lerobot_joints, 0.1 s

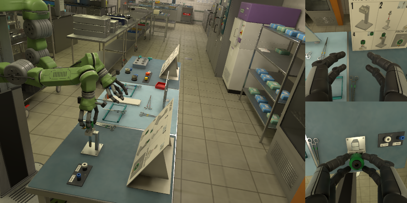R joints -24 27 59 14 44 -125 143, 590 24 162, 0 0 -100, 26 -97 0, 27, tips 19 -22 146, 18 22 147, -18 22 146, -18 -22 147. L joints 1 -11 56 82 22 -101 132, 627 251 230, 67 17 -72, 25 -97 -1, 52, tips 18 34 146, 18 -34 147, -18 -33 147, -18 34 147. Torso joints 792. Base. Camera 1236 -706 792, -36 82 -45, 89 45 10
{"right_j1.pos": -23.5, "right_j2.pos": 27.0, "right_j3.pos": 59.5, "right_j4.pos": 14.2, "right_j5.pos": 44.0, "right_j6.pos": -125.3, "right_j7.pos": 142.7, "right_grip.pos": 22, "right_thumb_x.pos": 18.7, "right_thumb_y.pos": -21.7, "right_thumb_z.pos": 146.4, "right_index_x.pos": 18.4, "right_index_y.pos": 21.7, "right_index_z.pos": 146.9, "right_middle_x.pos": -18.4, "right_middle_y.pos": 22.5, "right_middle_z.pos": 146.3, "right_ring_x.pos": -18.4, "right_ring_y.pos": -21.7, "right_ring_z.pos": 146.8, "left_j1.pos": 1.4, "left_j2.pos": -11.2, "left_j3.pos": 55.7, "left_j4.pos": 82.5, "left_j5.pos": 22.3, "left_j6.pos": -101.3, "left_j7.pos": 131.5, "left_grip.pos": 41, "left_thumb_x.pos": 18.4, "left_thumb_y.pos": 33.9, "left_thumb_z.pos": 146.5, "left_index_x.pos": 18.4, "left_index_y.pos": -33.9, "left_index_z.pos": 146.5, "left_middle_x.pos": -18.4, "left_middle_y.pos": -33.5, "left_middle_z.pos": 146.6, "left_ring_x.pos": -18.4, "left_ring_y.pos": 33.6, "left_ring_z.pos": 146.7, "t1.pos": 792.4, "forward.pos": 0.0, "left.pos": 0.0, "turn_left.pos": 0.0}

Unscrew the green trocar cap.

{"right_j1.pos": -23.4, "right_j2.pos": 27.3, "right_j3.pos": 59.1, "right_j4.pos": 14.1, "right_j5.pos": 43.9, "right_j6.pos": -125.2, "right_j7.pos": 142.4, "right_grip.pos": 14, "right_thumb_x.pos": 18.7, "right_thumb_y.pos": -18.6, "right_thumb_z.pos": 146.4, "right_index_x.pos": 18.4, "right_index_y.pos": 16.6, "right_index_z.pos": 146.8, "right_middle_x.pos": -18.4, "right_middle_y.pos": 19.2, "right_middle_z.pos": 146.3, "right_ring_x.pos": -18.4, "right_ring_y.pos": -17.5, "right_ring_z.pos": 146.8, "left_j1.pos": 1.4, "left_j2.pos": -11.2, "left_j3.pos": 55.7, "left_j4.pos": 82.5, "left_j5.pos": 22.3, "left_j6.pos": -101.3, "left_j7.pos": 131.5, "left_grip.pos": 41, "left_thumb_x.pos": 18.4, "left_thumb_y.pos": 33.3, "left_thumb_z.pos": 146.3, "left_index_x.pos": 18.4, "left_index_y.pos": -33.7, "left_index_z.pos": 146.7, "left_middle_x.pos": -18.4, "left_middle_y.pos": -33.8, "left_middle_z.pos": 146.7, "left_ring_x.pos": -18.4, "left_ring_y.pos": 33.9, "left_ring_z.pos": 146.7, "t1.pos": 792.4, "forward.pos": -0.2, "left.pos": 0.1, "turn_left.pos": 0.0}
